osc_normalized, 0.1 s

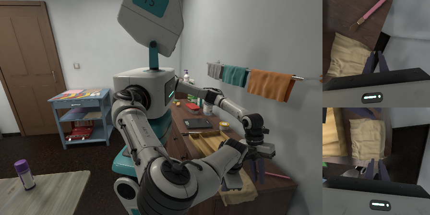R 400 -134 60, 2 37 -93, 23 -91 -35, 16. L 549 -62 60, 20 -19 -96, 78 -56 28, 16. Base. Camera 291 -664 588, -26 90 -35, 96 27 -2

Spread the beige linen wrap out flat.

[-0.017, 0.076, 0.003, -0.040, -0.037, 0.019, 0.81, -0.033, 0.069, 0.005, 0.025, 0.014, -0.050, 0.82, 0.000, 0.000, 0.000]
